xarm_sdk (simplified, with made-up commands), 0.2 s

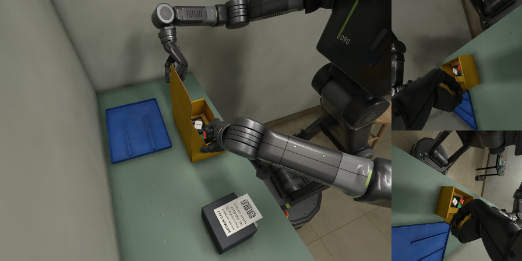R 588 -239 171, 52 34 -79, -79 54 -29, 4, tips 15 36 123, 23 51 124, 6 58 124, -10 41 64, -21 39 57. L 553 87 159, 61 -29 -74, 66 70 27, 2, tips 15 -37 123, 23 -51 124, 6 -57 125, -9 -41 58, -21 -40 52. Base. Camera 675 424 676, -17 -61 -77, -96 27 0
right.set_servo_cartesian([587.6, -238.6, 170.5, -160.0, 33.3, -112.9])
right.set_gripper_position(33)
right.move_thumb(15.0, 35.6, 122.9)
right.move_index(23.2, 50.7, 124.1)
right.move_middle(6.2, 58.1, 124.4)
right.move_ring(-9.8, 40.5, 63.5)
right.move_little(-21.0, 39.3, 57.2)
left.set_servo_cartesian([553.2, 86.8, 159.1, 160.2, 38.2, 124.4])
left.set_gripper_position(17)
left.move_thumb(15.4, -37.0, 122.9)
left.move_index(23.3, -51.2, 124.1)
left.move_middle(6.4, -56.6, 124.7)
left.move_ring(-9.4, -40.9, 57.5)
left.move_little(-21.1, -40.3, 52.2)
base.move(0.0, 0.0, 0.0)

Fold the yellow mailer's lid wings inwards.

right.set_servo_cartesian([572.4, -234.5, 170.2, -164.8, 31.9, -123.2])
right.set_gripper_position(0)
right.move_thumb(16.6, 46.5, 120.0)
right.move_index(22.2, 45.2, 122.6)
right.move_middle(5.7, 51.5, 121.9)
right.move_ring(-9.8, 40.5, 60.6)
right.move_little(-20.4, 39.8, 55.5)
left.set_servo_cartesian([539.2, 78.8, 159.4, 164.9, 36.3, 135.0])
left.set_gripper_position(0)
left.move_thumb(15.8, -47.6, 119.4)
left.move_index(22.1, -47.0, 122.5)
left.move_middle(5.5, -47.7, 120.8)
left.move_ring(-9.9, -41.4, 57.0)
left.move_little(-20.8, -41.3, 51.1)
base.move(0.1, 0.0, 0.0)
